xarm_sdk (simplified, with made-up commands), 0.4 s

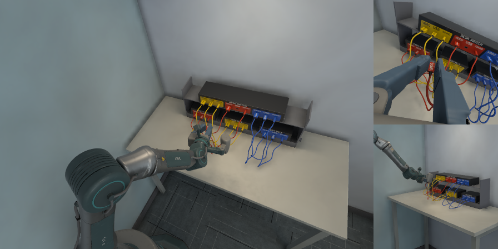R 671 -150 193, 92 10 -39, 12 -99 3, 14. Base. Camera 125 -372 945, 54 34 -77, 38 -91 -13
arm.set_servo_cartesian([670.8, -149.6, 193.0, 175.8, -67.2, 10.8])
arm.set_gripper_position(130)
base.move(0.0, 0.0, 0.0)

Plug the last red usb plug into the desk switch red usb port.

arm.set_servo_cartesian([737.7, -213.5, 233.1, 172.9, -72.0, 5.5])
arm.set_gripper_position(0)
